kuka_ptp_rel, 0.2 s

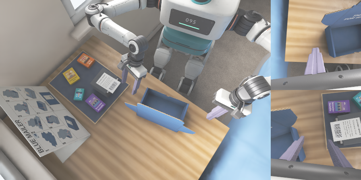R joints 98 38 -82 108 -101 98 -84, 504 -163 136, 34 -8 -94, -45 -89 -9, 74. L joints 101 56 -80 103 -84 89 -132, 500 239 162, 24 -18 -95, -3 -98 17, 0. Torso joints 239. Base. Camera 778 39 932, -31 -19 -93, -42 91 -5

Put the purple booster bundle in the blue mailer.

R: PTP_REL {A1 -0.27, A2 1.44, A3 0.57, A4 -2.43, A5 1.17, A6 0.90, A7 4.08}
L: PTP_REL {A1 0.00, A2 -0.06, A3 -0.01, A4 -0.03, A5 -0.01, A6 0.01, A7 0.02}
